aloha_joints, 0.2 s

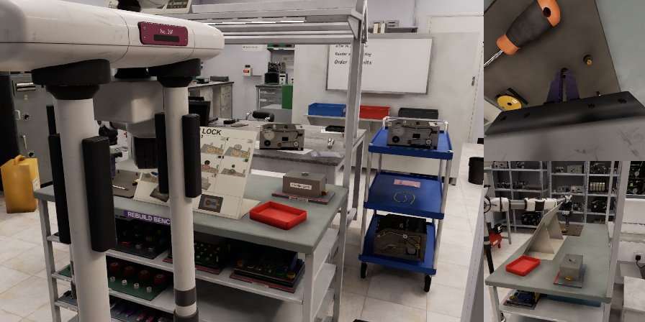R joints -32 84 -79 39 78 -92 -92, 682 546 37, 0 0 -100, 31 95 0, 8. Torso joints 668. Base. Camera -589 -604 514, 89 39 -25, 41 -91 1
[-0.560, 1.464, -1.386, 0.675, 1.356, -1.603, -1.610, 0.07, 0.668, 0.000, 0.000, 0.000]

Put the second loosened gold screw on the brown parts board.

[-0.549, 1.460, -1.387, 0.697, 1.352, -1.597, -1.599, 0.00, 0.668, 0.000, 0.000, 0.000]
